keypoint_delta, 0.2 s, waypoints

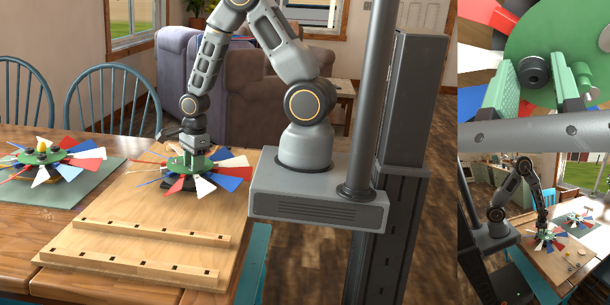R -85 502 1233, 0 100 1, -55 -1 83, 34. Base. Camera 1353, 1 35 94, 100 -4 0

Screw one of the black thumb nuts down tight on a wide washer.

R500499500503500495497500504 B500500500
